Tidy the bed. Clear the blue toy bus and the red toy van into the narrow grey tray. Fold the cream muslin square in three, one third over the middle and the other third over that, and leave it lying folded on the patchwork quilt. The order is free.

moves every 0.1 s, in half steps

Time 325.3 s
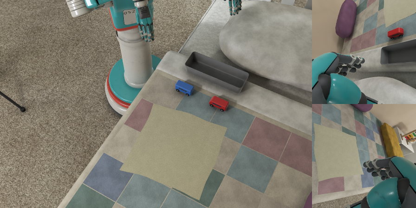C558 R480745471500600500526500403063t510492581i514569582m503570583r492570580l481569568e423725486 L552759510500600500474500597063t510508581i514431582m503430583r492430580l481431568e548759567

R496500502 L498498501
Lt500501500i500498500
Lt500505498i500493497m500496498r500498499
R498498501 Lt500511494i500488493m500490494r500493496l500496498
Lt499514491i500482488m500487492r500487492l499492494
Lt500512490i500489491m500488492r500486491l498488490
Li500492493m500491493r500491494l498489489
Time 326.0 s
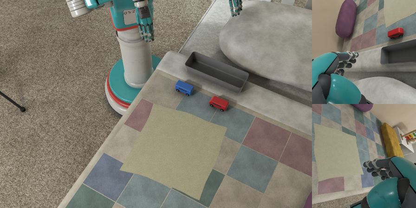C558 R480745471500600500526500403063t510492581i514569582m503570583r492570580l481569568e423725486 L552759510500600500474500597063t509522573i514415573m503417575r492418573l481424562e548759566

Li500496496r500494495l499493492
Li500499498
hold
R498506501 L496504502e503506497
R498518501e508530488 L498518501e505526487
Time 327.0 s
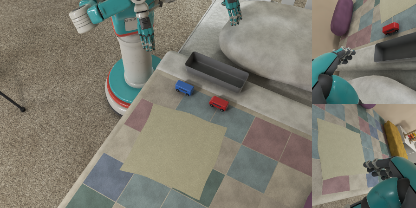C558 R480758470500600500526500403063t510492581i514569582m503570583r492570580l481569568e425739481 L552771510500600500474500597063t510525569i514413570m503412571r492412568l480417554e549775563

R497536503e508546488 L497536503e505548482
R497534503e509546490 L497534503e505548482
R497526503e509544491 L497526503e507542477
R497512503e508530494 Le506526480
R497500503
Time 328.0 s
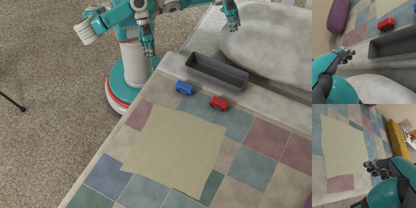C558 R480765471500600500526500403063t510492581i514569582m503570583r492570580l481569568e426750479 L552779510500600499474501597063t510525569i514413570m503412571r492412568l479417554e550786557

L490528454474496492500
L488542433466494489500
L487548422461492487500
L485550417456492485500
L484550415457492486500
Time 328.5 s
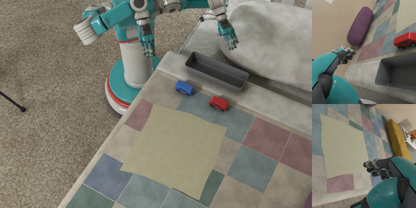C558 R480765471500600500526500403063t510492581i514569582m503570583r492570580l481569568e426750479 L549791490512594467470535589063t510525569i514413570m503412571r492412568l479417554e548796559

L483542413467486491500
L482532416483478497500
L486520430496472502500
L494512443505470506500e511330432
L497506449510468509500e489346415
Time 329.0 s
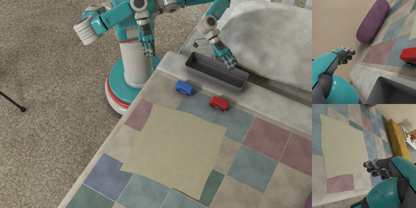C558 R480765471500600500526500403063t510492581i514569582m503570583r492570580l481569568e426749479 L546798471520591464452541578063t510525569i514413570m503412571r492412568l479417554e552773550

L491506436512464512500e469384387
L489506422515458513500
L485506412515454515500
L483506413515454515500e438488370
L484506426515462513500e448520394
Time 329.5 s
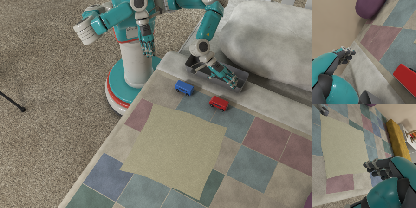C558 R479765471500600500526500403063t510492581i514569582m503570583r492570580l481569568e426749479 L543800450518597485421523557063t510525569i514413570m503412571r492412568l479417554e539754519

L488506444511470510500e462538420
L492502468507482506500e478534451
hold
hold
hold
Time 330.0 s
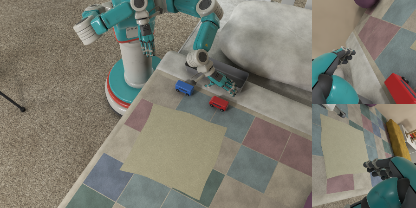C558 R480765471500600500526500403063t510492581i514569582m503570583r492570580l481569568e426749479 L542801444515598492415517549063t510525569i514413570m503412571r492412568l479417554e534760508

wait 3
L500496504
L498496505
hold
hold
L496526502t500499502i500503503m500503503r500504503l501502503e502524490
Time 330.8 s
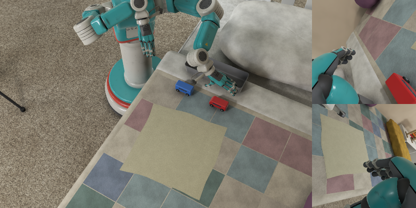C558 R480765471500600500526500403063t510492581i514569582m503570583r492570580l481569568e426749479 L542801444516598491415518549063t510525569i514413570m503412571r492412568l479417554e534759509

L496552502500498500500t500496504i500504504m500505504r500505504l501503504e505540487
L496562502t500496504i500504504r500505504l501503504e501540482
L497558503i500505504m500505504r500505504l501504504
L497554503t500498502i500504503m500504503l501503503
L497548503
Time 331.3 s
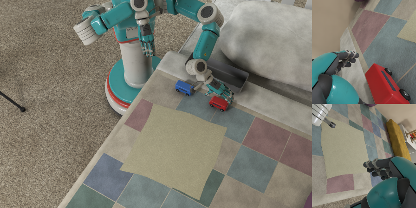C558 R480765471500600500526500403063t510492581i514569582m503570583r492570580l481569568e427749479 L542815445516598492414518549063t510520574i514419576m503419576r492419574l481422560e535767506

L497538503i500502501m500501500l500501501
L499528503t500493503i500506502m500503501
L499514503t500500499i500501500m500500501
L499504503t500496502i500502501m500501501
Lt500501500i500497499m500499500
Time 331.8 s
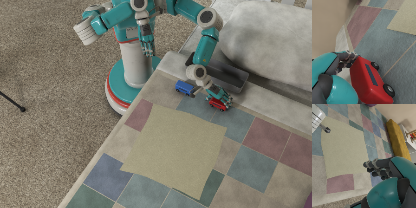C558 R480765471500600500526500403063t510492581i514569582m503570583r492570580l481569568e426749479 L542822445515598492414517549063t510516576i514423577m503421578r492420575l481423561e535770505

hold
Lm500499499
Lt500494504i500511506m500513505r500512506l500510508
Lt500489505i500513506m500512505r500513506
Li500508503m500511504r500512504l501510507
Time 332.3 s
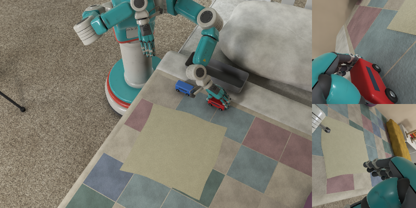C558 R480765471500600500526500403063t510492581i514569582m503570583r492570580l481569568e426749479 L542822445515598492414518549063t510512580i514428581m503431582r492430580l481431568e535770505

Lt500495502i500501500m500503501r500505501l501504502
Lt500483504i500507502m500498499
Lt501469504i500515504m500502500r500504501
Lt501460500i499521504m500507500r500506501
Lt501463500m500508501r500508502
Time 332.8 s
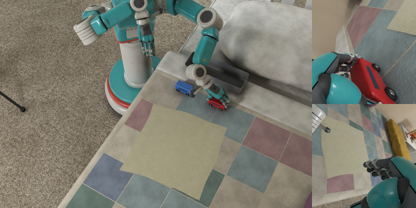C558 R479765471500600500526500403063t510492581i514569582m503570583r492570580l481569568e426749479 L542822445515598492414517549063t510508581i514428581m503431582r491431580l482436570e535770505

hold
hold
L498480501r501507501
L498456501
L499436503
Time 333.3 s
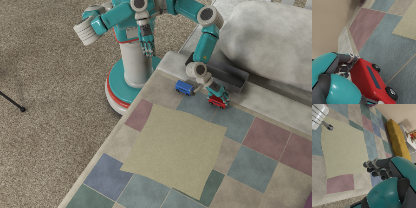C558 R480765470500600500526500403063t510492581i514569582m503570583r492570580l481569568e426750479 L542816444515598492414517549063t511508581i513429581m502432582r491431580l482435569e535768506

L500426509
L506428528t499465500m501508500r501508501
L517440552
L528464577
L535486594500502500500
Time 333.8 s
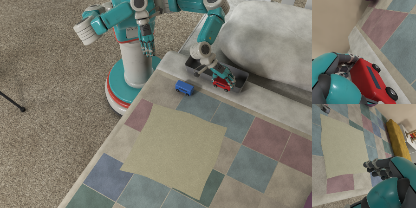C558 R480765471500600500526500403063t510492581i514569582m503570583r492570580l481569568e426749479 L546802457515598491415518549063t510508581i513429581m503432582r491431580l482435569e541761517

L536500600
L533508593
L521518561
L508526527
L499518507
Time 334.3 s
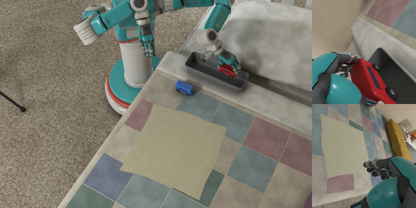C558 R480765471500600500526500403063t510492581i514569582m503570583r492570580l481569568e426750479 L553807472515598491415518550063t510508581i513429581m503432582r492431580l482435569e550766535

Lt498466500i500520503r501508502
hold
hold
L499508503
L499520503i500517503r500507501
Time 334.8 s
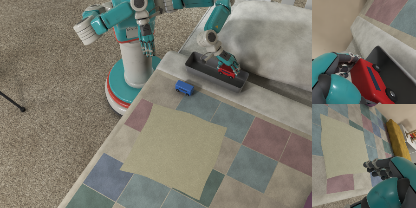C558 R480765471500600500526500403063t510492581i514569582m503570583r492570580l481569568e426750479 L553808472515598491415518549063t509509581i514431581m503432582r492431580l482435569e550766535

L498528501
L498532501
L498534501t501465501i499518503m500507501r500508502
L498534501
L499528503
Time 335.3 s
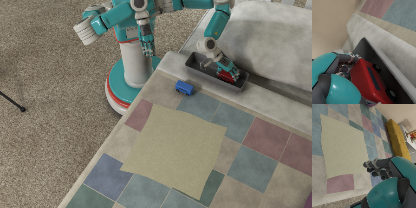C558 R480765471500600500526500403063t510492581i514569582m503570583r492570580l481569568e426750479 L553817472515598492415517549063t509509581i514430581m503432582r492431580l482435569e550769533

L497520503t502466501
L496510502
L498502501
hold
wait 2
Lt500483503i500509502m500504500r500503501
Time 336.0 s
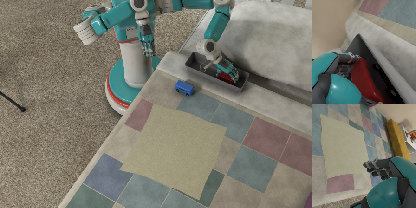C558 R480765471500600500526500403063t510492581i514569582m503570583r492570580l481569568e426750479 L553819472515598492415517550063t510509581i514430581m503432583r491432581l482435569e550769532

Lt499500500i500500501m500500501r500500501l500499500
Lt500502499i500498499m500498500r500498499l500498499
Lt500503499i500497498m500496499r500496498l500497498
Lt500505497i500496496m500493496r500494496l500494496
Lt500503498i500494495m500494497
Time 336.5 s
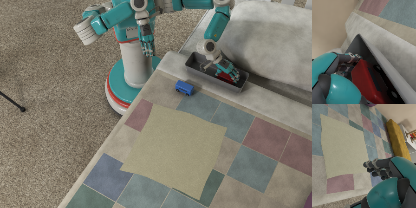C558 R480765471500600500526500403063t510492581i514569582m503570583r492570580l481569568e426750479 L553819472515598492415518549063t510516578i514425579m503427581r491426578l482431568e550769532

Lt500500499r500497499
Li500501501
Lt500498500l499497498
Lt500499500
Ll499497498
hold
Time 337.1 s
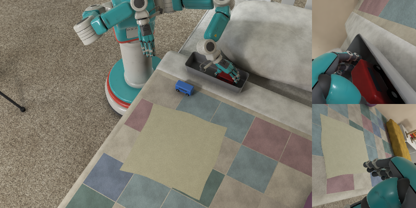C558 R480765471500600500526500403063t510492581i514569582m503570583r492570580l481569568e426750479 L553819472515598492415517549063t510514578i514425579m503425580r491424578l481427565e550769532

hold
L499470503
L496438502e500490511
L484418498501500502500
L469416494503500507500
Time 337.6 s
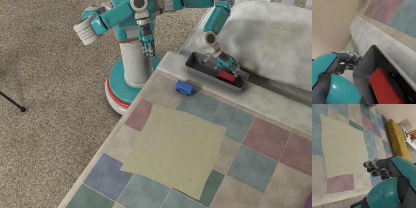C558 R480765471500600500526500403063t510492581i514569582m503570583r492570580l481569568e426749479 L551807472514599492415516549063t510514578i514425579m503425580r491424578l481426564e550767534

L440440487509500516500
L413470482513500525500
L400490477516500530500
L397496476516500530500
L395498477518500529500
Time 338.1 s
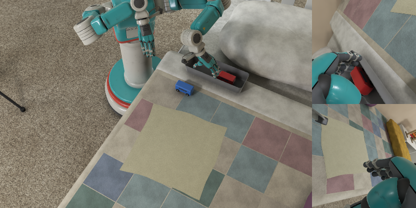C558 R480765471500600500526500403063t510492581i514569582m503570583r492570580l481569568e426749479 L527801467491599505414490550063t510514578i514425579m503425580r491424578l481426564e543758522

L397498476518498529500
L412498480513498525500e462500445
L435498487508500518500
L464498494505500511500
hold
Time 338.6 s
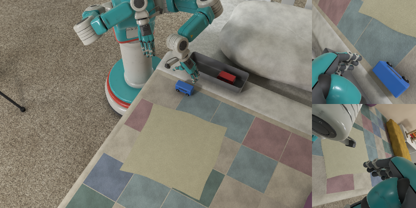C558 R479765471500600500526500403063t510492581i514569582m503570583r492570580l481569568e427749479 L510801463475596514417471547063t510514578i514425579m503425580r491424578l481426564e534756511

hold
hold
hold
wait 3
L499526503500502500500t499504498i500496497m500496497r500496497l500497497
L496552502t498504498
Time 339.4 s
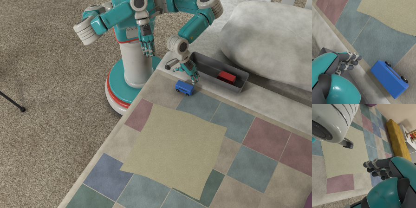C558 R479765471500600500526500403063t510492581i514569582m503570583r492570580l481569568e426749479 L510804463475596515417471548063t510516577i514423578m503423578r491422576l481425563e534757511

L496562502500502500500m500497498
L498560501t501501499
L499556503l500497498
L499548503
L499538503
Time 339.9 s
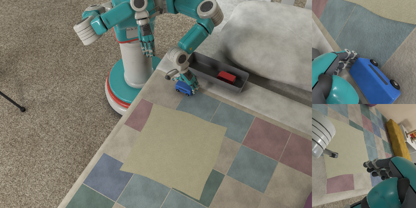C558 R480765471500600500526500403063t510492581i514569582m503570583r492570580l481569568e426749479 L510819463475596515418471548063t510517576i514421576m503421577r491420575l481423561e535763508

L498528501
L499516503
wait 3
L498498501
Lt500498502i500505504m500505504r500506504l500505504
Lt500489506i500511507m500511506r500512506l500510508
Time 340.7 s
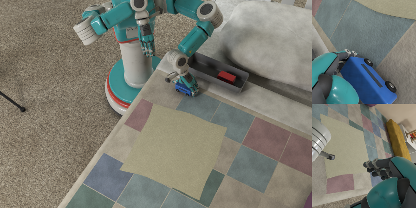C558 R480765471500600500526500403063t510492581i514569582m503570583r492570580l481569568e426749479 L510822463475596515417471548063t510517576i514421577m503422578r491422576l481424562e535764507

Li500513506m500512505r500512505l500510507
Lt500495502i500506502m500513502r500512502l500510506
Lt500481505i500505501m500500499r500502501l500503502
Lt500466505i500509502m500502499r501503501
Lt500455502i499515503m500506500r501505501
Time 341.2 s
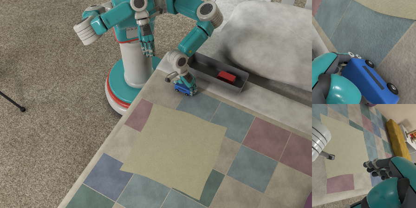C558 R479765471500600500526500403063t510492581i514569582m503570583r492570580l481569568e426749479 L510822463475596515418471548063t510513579i514429581m502429581r491430580l481434569e535764507

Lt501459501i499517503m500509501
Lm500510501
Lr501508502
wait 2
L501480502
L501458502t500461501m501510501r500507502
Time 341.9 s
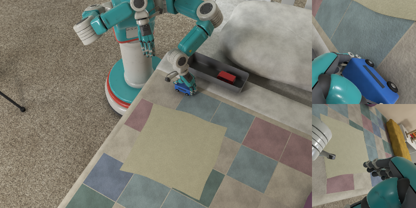C558 R479765470500600500526500403063t510492581i514569582m503570583r492570580l481569568e427750479 L510820463474595515418470548063t511509581i513429581m502429581r492430580l481434569e535764507

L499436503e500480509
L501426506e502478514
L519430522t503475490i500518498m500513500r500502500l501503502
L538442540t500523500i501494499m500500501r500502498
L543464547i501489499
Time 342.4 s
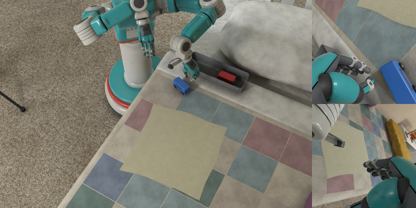C558 R479765471500600500526500403063t510492581i514569582m503570583r492570580l481569568e426750479 L514804467475596515417471548015t511472579i513451583m503444582r492437581l482436570e538758515

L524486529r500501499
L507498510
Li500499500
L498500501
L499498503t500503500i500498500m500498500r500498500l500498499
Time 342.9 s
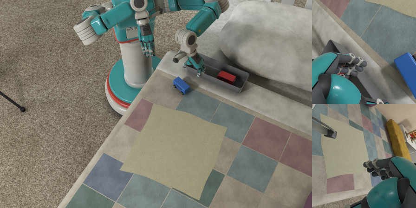C558 R480765471500600500526500403063t510492581i514569582m503570583r492570580l481569568e426750479 L517802470475596515417471548052t510500582i514438583m503438583r492438580l482437570e541758519

Lt500511498i500488497m500486497r500486497l499489493
Lt499517494i500483493m500484494r500484495l500488493
Lt498514494m500486494r500486495
Li500493496l500494495
Lt501503498
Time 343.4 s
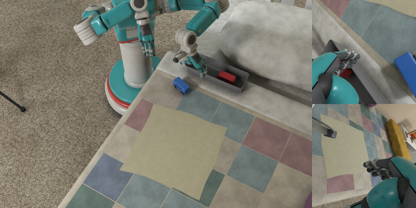C558 R480765471500600500526500403063t510492581i514569582m503570583r492570580l481569568e427750479 L517802471475596515417471548063t508517576i514421576m503421577r491420575l482424562e541757519

hold
L490504498500506500500
L482510493500514500500
L471518489500524500500
L466522487500530500500
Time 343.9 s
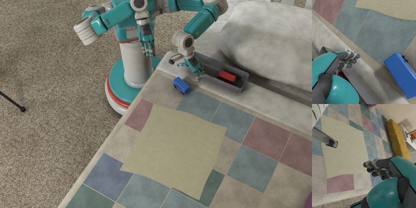C558 R480765471500600500526500403063t510492581i514569582m503570583r492570580l481569568e427750479 L513805469477596518424471558063t510518576i514421576m503420577r492420575l481422560e540758517

L463524486500532500500
L463526486500532500500
L472532491500524500500
L482538495498514501500
L490542498
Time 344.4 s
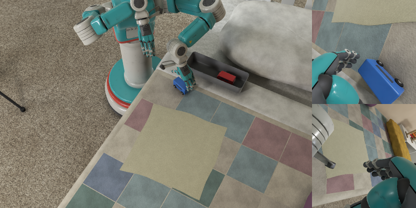C558 R480765471500600500526500403063t510492581i514569582m503570583r492570580l481569568e427750479 L507814466481596522438471573063t510518576i514421576m503420577r492420575l481422560e537760511

L494544501
L497538503
L499530503
L501518502
hold
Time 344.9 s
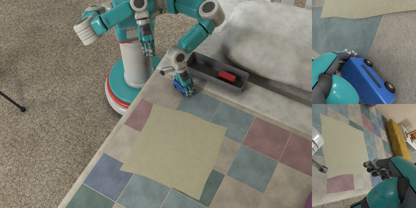C558 R480765471500600500526500403063t510492581i514569582m503570583r492570580l481569568e427750479 L506822466481596522438471573063t510518576i514421576m503420577r492420575l481422560e536764509

L498500501
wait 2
L499498503
Lt500499501i500502502m500502502r500504502l500502502
Lt500489506i500512507m500512506r500514505l500510508
Lt500488506i500513507
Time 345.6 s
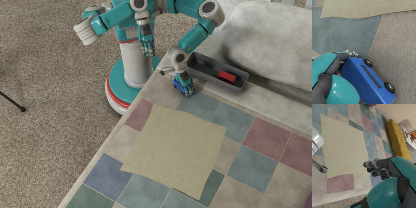C558 R480765471500600500526500403063t510492581i514569582m503570583r492570580l481569568e427750479 L506822466481596522438471573063t510515578i514423579m503424579r492425577l481425563e536764509

Lt500492504i500502501m500512504r500511503l500509506
Li500504501m500499499r500503501
Lt500475506i500509503m500500499r500503501
Lt500462504i499516504m500505500r501505501
Lt501456502i499518504m500509501r501507502
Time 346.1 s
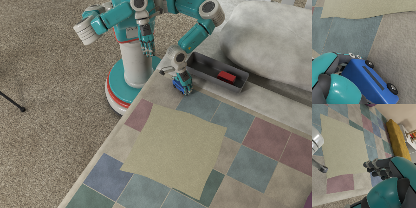C558 R479765471500600500526500403063t510492581i514569582m503570583r492570580l481569568e427750479 L506822466480596522438471573063t510513579i514429581m503429581r491430579l481434569e536764509

hold
Lt501458501
Lr500506501
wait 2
L499482503e500500500
L499458503e500492504
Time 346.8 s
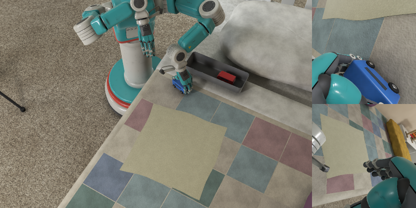C558 R480765471500600500526500403063t510492581i514569582m503570583r492570580l481569568e427750479 L506819466480595522438470573059t510502583i514433583m503432582r491433580l481434569e537764509

L501436502
L503426507t502480497i500517501m500508501r500503500l501504502
L521428521499492498500t501491495i500516497m500513500l501511503
L542444536500482500500t499526501i501492498m500500501l500502501
L564468550500474500500m500496500
